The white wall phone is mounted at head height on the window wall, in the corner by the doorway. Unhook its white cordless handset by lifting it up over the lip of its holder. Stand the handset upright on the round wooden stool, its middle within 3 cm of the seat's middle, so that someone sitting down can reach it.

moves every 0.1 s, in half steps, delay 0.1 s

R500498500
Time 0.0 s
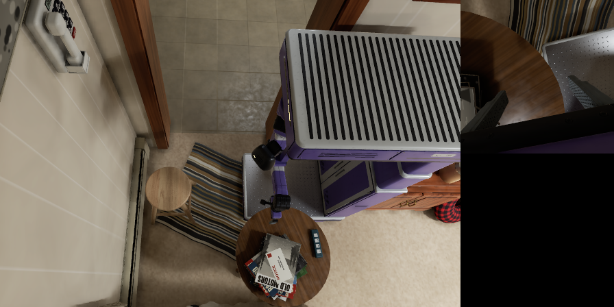C568 R596954339500600500497500600110e597911421

R500492500
R500480500e500482500
R500464500e501464502
R501452502e500456500
R501446502e499458498
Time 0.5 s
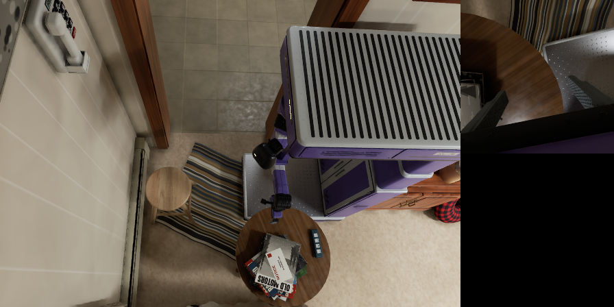C568 R596949339500600500497500600110e597907420

R500450500e499458498
R500458500e500458500
R501458502e500458500
R500462503e500458503
R498476501e501466504
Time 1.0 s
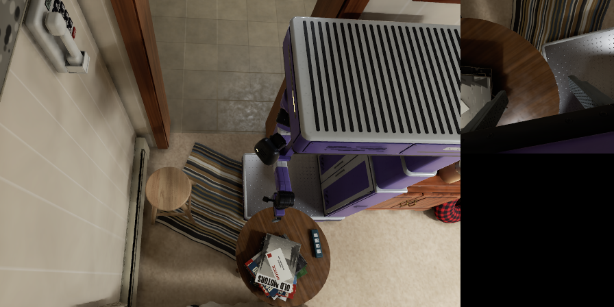C568 R596936339500600500497500600110e597895420

hold
hold
hold
hold
hold
R482494500500500506500
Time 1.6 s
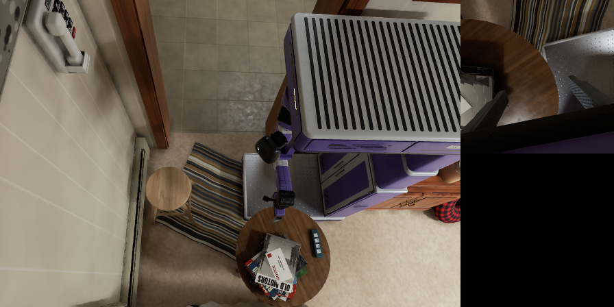C568 R596934339500600500497500600110e597891421

R459490501499500511500
R435482501500500518500
R415474503500500527497
R405468503499500533500
R407466506499500535496
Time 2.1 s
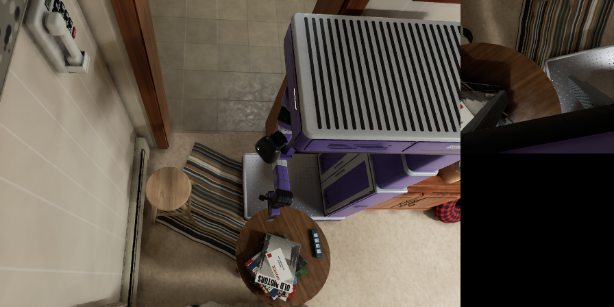C568 R582931339486599500497500600110e596891420

R412462508500500537500
R416460510499500538500
R420456509499500538500
R423456509499500538500
R426454509499500538500
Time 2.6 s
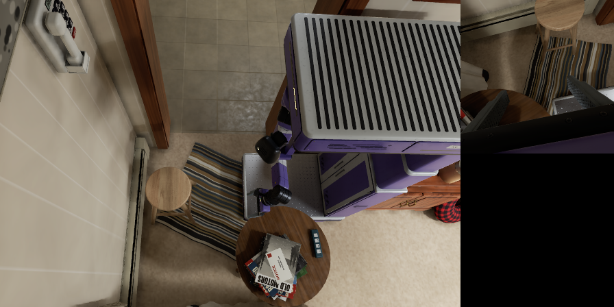C568 R558921341454589499497500600106e596891421

R430452511500500537497
R434452512500500537500
R434450512499500538500
R437448513497500537500
R438446514497500537500e496498522
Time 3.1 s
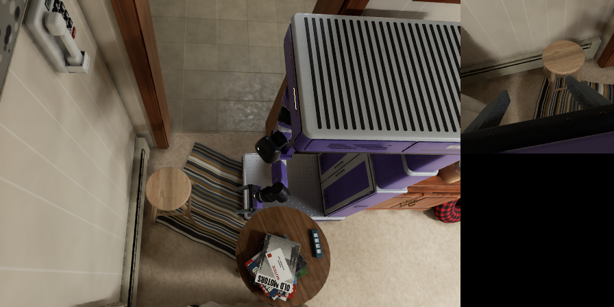C568 R540910344429571498497499600103e597890425

R438444514499500538500
R438442514499500538497
R438440517500500537500
R438436517500500537500
R436432518497500537500
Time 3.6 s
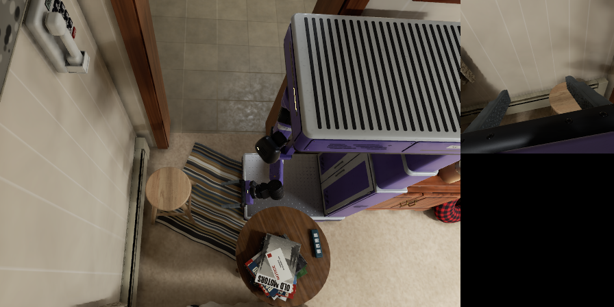C568 R520893348408539498498500600100e597890430

R436428521497498537500
R433422524499498535500
R432418525499500533497
R433416526498500525500
R433418526500500516500
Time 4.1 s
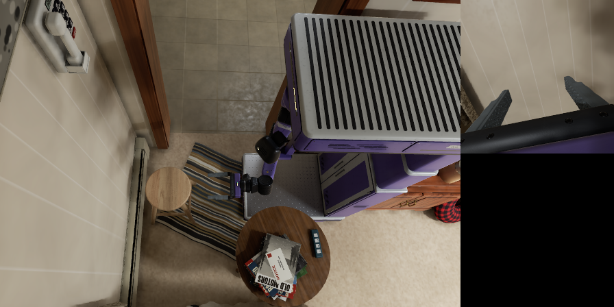C568 R503875353401510497497500600097e597889433

R434420528501500507500
R436420530500500503497e479504470
R437418531
R440418528
R440416531
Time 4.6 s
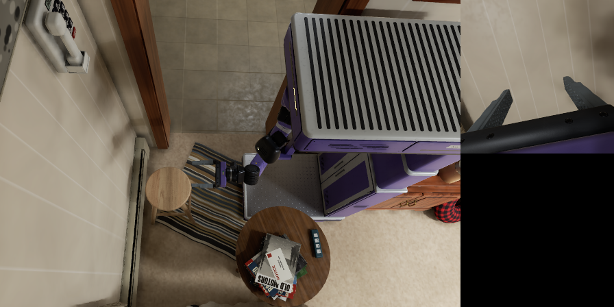C568 R483850361400500498498500600094e593890426

R441414533
R444416533
R445416534500500500496
R446414536
R448414535500500500495
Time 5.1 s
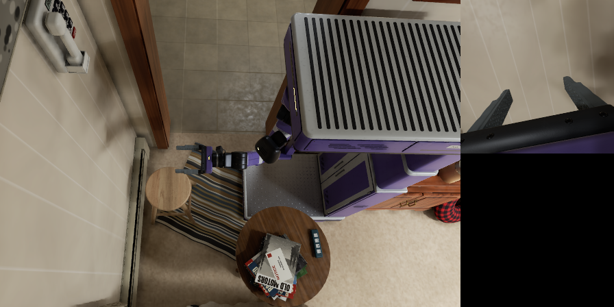C568 R466827370400500498498500600094e581890406

R448412535
R449412536
R449412536e410448427
R451412538498500501497
R453412538
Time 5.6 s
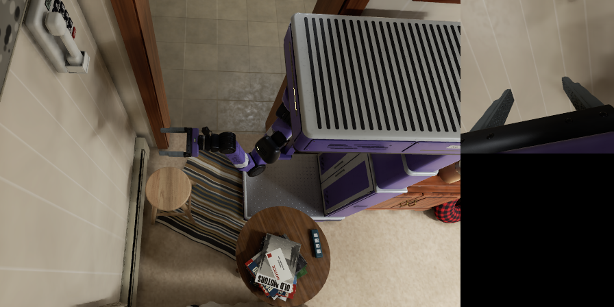C568 R451804380400500498498500600089e558879383

R455412539500500500500
R455410539
R456410541
R456410541
R457410542500500500497e424410495
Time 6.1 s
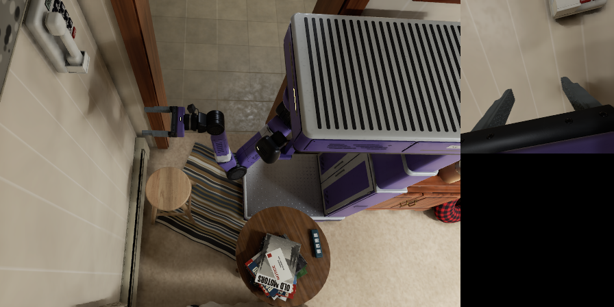C568 R438779390400500497497500600086e531858374

R460410543e431408499
R461410544e434410510
R461410544e439410518
R463408543498500501497e446410523
R464408544e453410528
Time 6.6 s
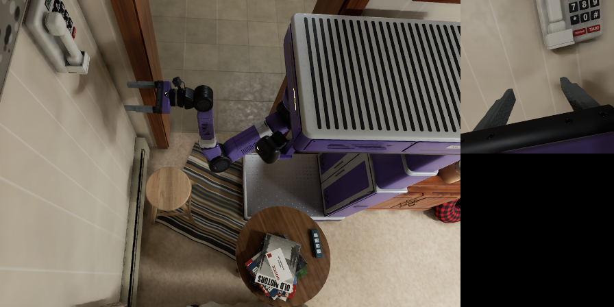C568 R427757401400501498498500600083e512833375

R466410546e460410530
R467408547e465408530
R468410546
R471416543
R476424539500500500497
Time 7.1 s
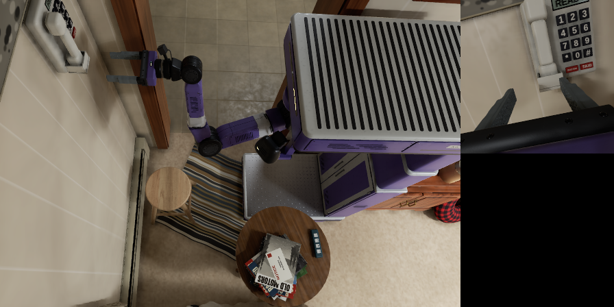C568 R416733413400500497497500600080e501807384

R482442531
R489460520
R495480510
hold
hold
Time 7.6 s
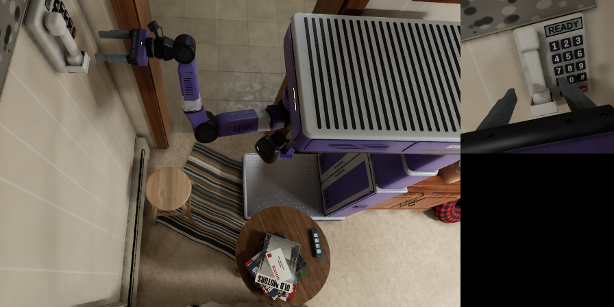C568 R410717421400501497497500600077e498793391

hold
R503496500
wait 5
R504496502
hold
hold
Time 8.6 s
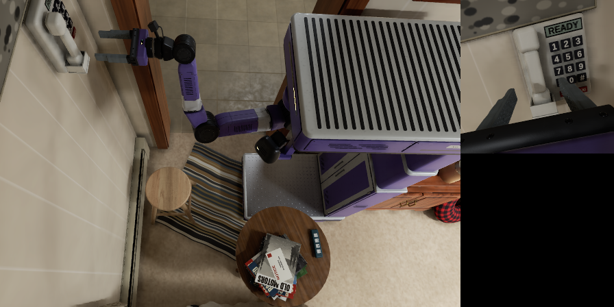C568 R410717421400501497497500600077e498793391

R503496503
hold
R501494502
R492484499
R479472497
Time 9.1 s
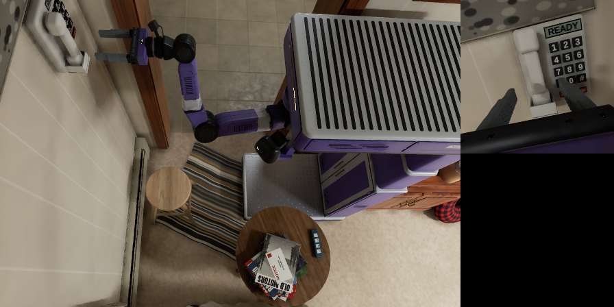C568 R411716421400501497497500600077e498792392

R459462496
R442458495
R435466495
R434478497
R445486498
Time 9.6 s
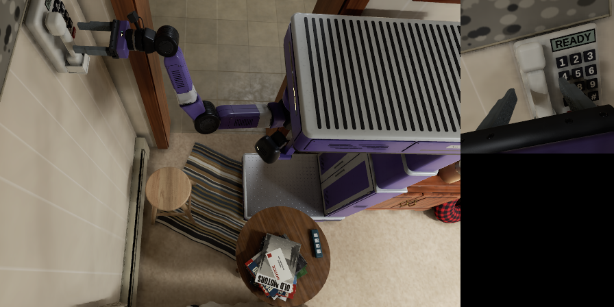C568 R397708420400501498498500600077e498782396

R460494500
R469496501
R474498501
R489496502
R500496500
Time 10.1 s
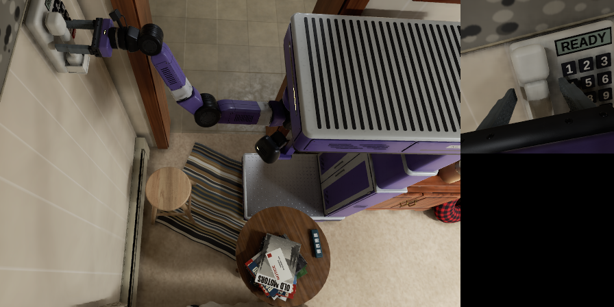C568 R385707420400501498498500600077e498776401

hold
R503498500501500502460
R501496502501500502460
R501496502500500500460
R504496502500500500460
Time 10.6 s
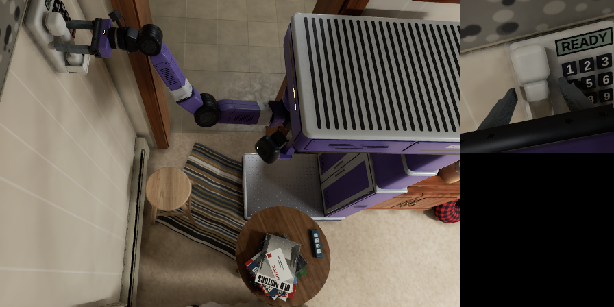C568 R385707420400500497497500600064e498776401

R503498500500500500460
R503498500500500500463
hold
hold
R503480500
R503464500
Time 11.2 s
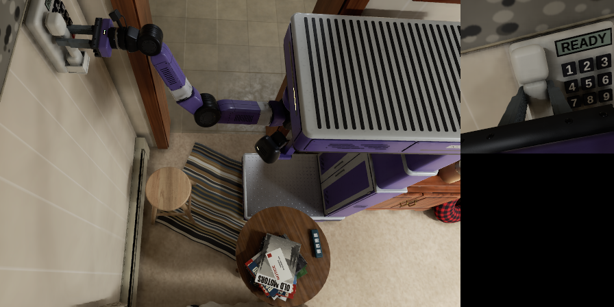C568 R385707420400500498498500600035e498776401

R507452502498500501500
R511452501e511456504
R534460502
R559474501
R576504503
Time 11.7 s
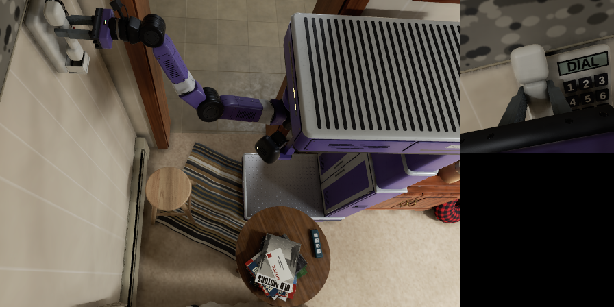C568 R388697420400500497497500600035e500767402

R582536503
R562570502
R538592501e492594467
R517606501e498600470
R510608499
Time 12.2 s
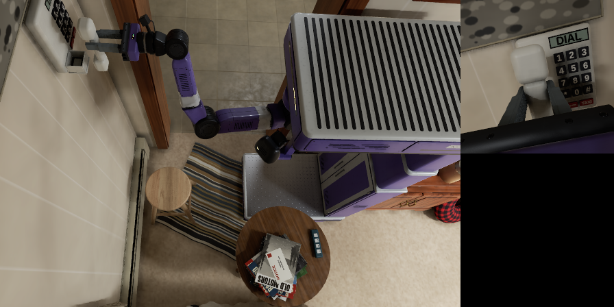C568 R405713420400500497497500600035e498786393

R510610496
R516608494
R521606490
R523606490e530602479
R525606486e537598478
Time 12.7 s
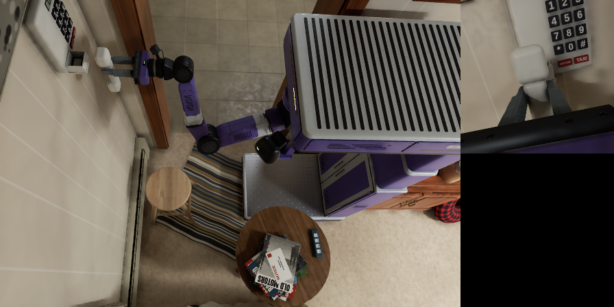C568 R409743419400500498498500600035e501815388

R527604485e542598482
R527604485e548598488
R528604484e554598492
R528602484e563596496
R528602484e568592499
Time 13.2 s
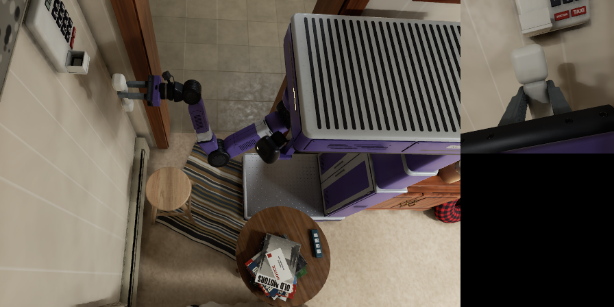C568 R416770415400500497497500600035e513842383

R527602482
R527602482
R527602482
R525602481
R524602479
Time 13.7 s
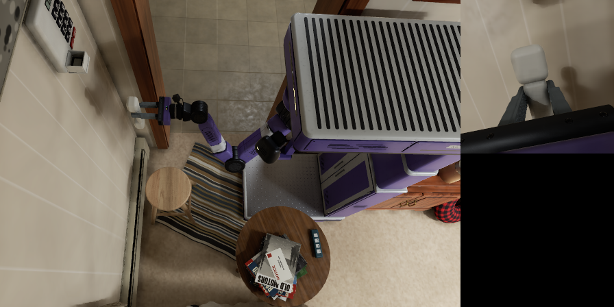C568 R423802409400500498498500600035e535868386

R523600480
R523602480e592552536
R523602480e591546540
R521602479
R520604480
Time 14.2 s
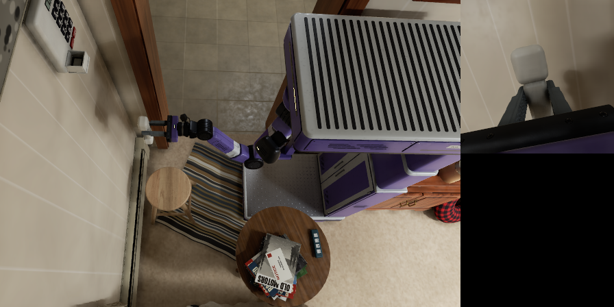C568 R430831403400500498498500600035e561884396

R519602479
R519602479
R519604479
R516604478
R513604478
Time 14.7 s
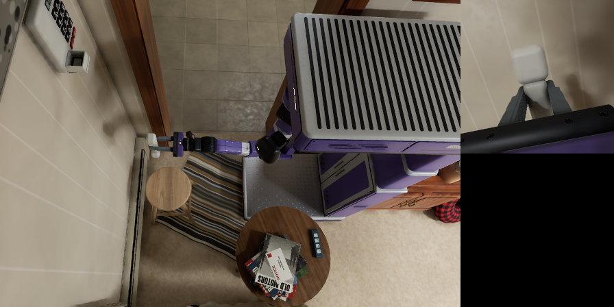C568 R434861397400500498498500600035e580890412

R513604481
R513602481
R511600482
R510594484
R510588484
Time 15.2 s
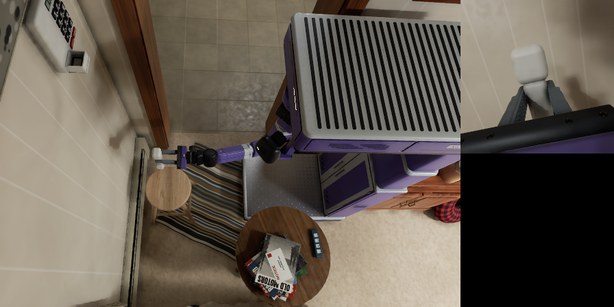C568 R437887392400500497497500600035e587891418

R508590485
R507592486
R507594486
R505600490
R503602492
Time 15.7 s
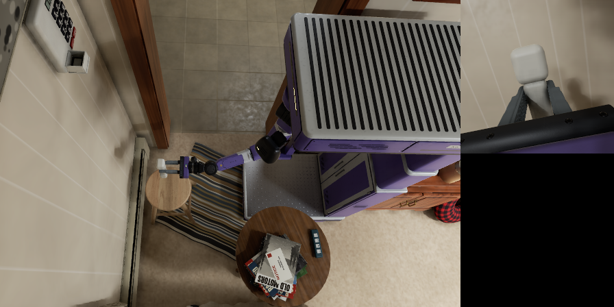C568 R439917387400500498498500600035e585891416

R503594492
R503578495
R503556497
R502534499
R500512500
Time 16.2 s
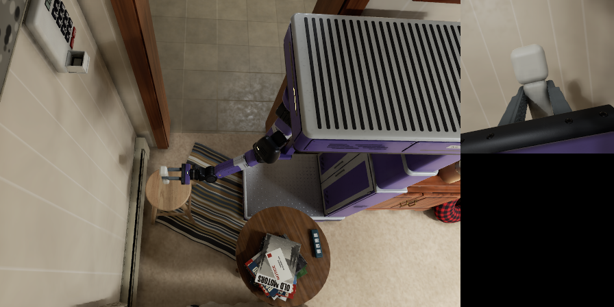C568 R440939386400500497497500600035e576890407

hold
hold
hold
R500498500
R500504500
R501512502e502516499
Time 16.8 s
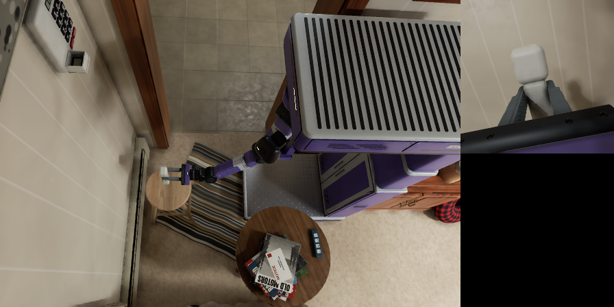C568 R440940386400500497497500600035e574889406

R501524502e506534500
R500538500e503542500
R500546500e495542497
R500550500e490540495
R500544500e495540497
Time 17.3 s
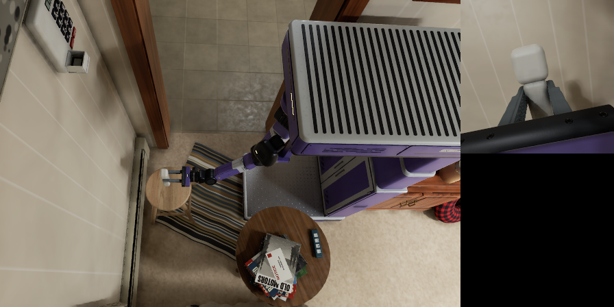C568 R440951386400500497497500600035e574897405

R501538502e501542502
R501536502e504542502
R501536502e503542500
R500538500e500540500
R500538500e500540500
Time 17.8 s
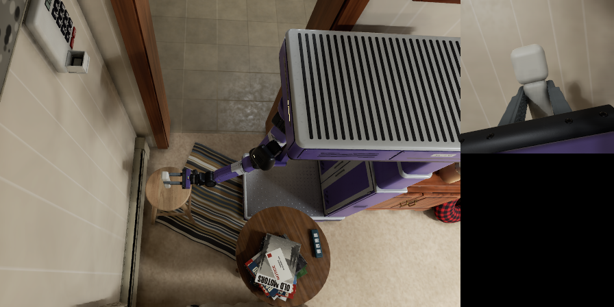C568 R440963386400500497497500600035e573909405

R500536500e501540502
R500536500e501540502
R501538502e500540500
R502534499e504540502
R500524500e511542506
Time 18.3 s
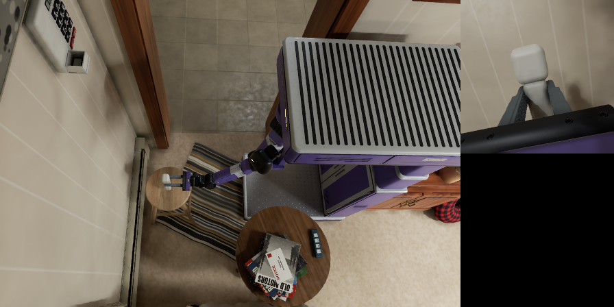C568 R440974386400500497497500600035e573920405

Re510526505
R501500502
hold
hold
hold
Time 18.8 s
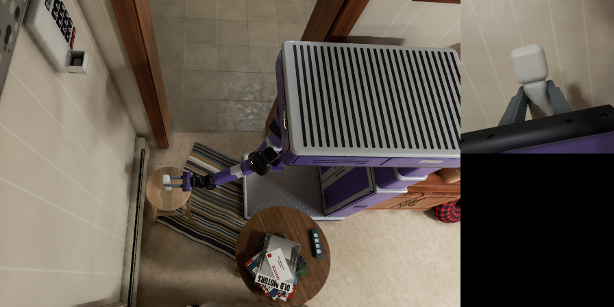C568 R440977386400500497497500600035e575926406

hold
R500502500
R500508500
R500508500
R501508502
R501508502
R500510500
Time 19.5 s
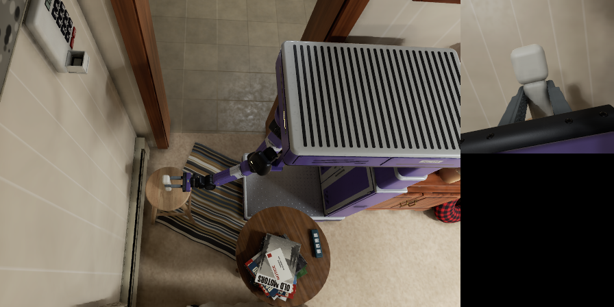C568 R440979386400500497497500600035e573925404

R500510500
R501498502
R504496502
hold
hold
